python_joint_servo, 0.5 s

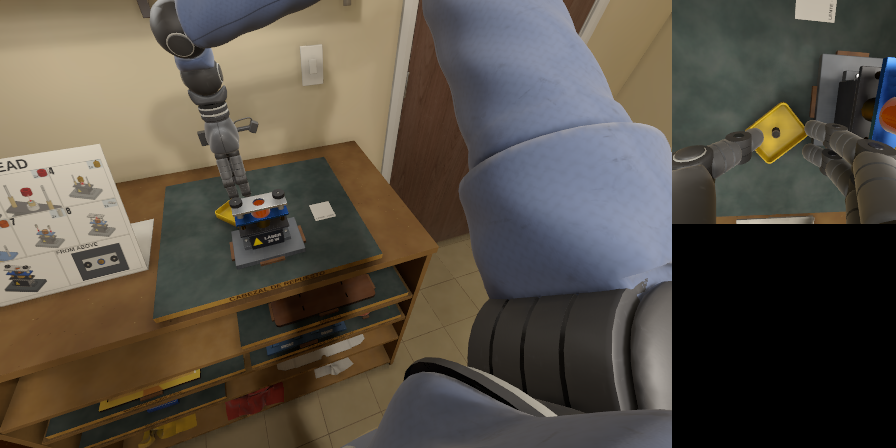R joints 122 29 -127 100 -68 28 -8, 772 -195 125, -9 -2 -100, -96 27 8, 47, tips 0 -36 177, 15 34 178, -15 34 178. Torso joints 629. Base. Camera 125 -51 588, 58 -41 -70, -57 -82 0
arm.servo_j([2.136, 0.511, -2.222, 1.753, -1.195, 0.485, -0.145])
arm.gripper.move(0.047)
arm.move_thumb(0.000, -0.036, 0.177)
arm.move_index(0.015, 0.034, 0.178)
arm.move_middle(-0.015, 0.034, 0.178)
torso.move(0.629)
base.move(0.000, 0.000, 0.000)

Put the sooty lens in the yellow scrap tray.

arm.servo_j([2.293, 0.725, -2.269, 1.945, -1.244, 0.452, -0.197])
arm.gripper.move(0.050)
arm.move_thumb(0.000, -0.037, 0.176)
arm.move_index(0.015, 0.036, 0.178)
arm.move_middle(-0.015, 0.035, 0.178)
base.move(0.000, 0.000, 0.001)
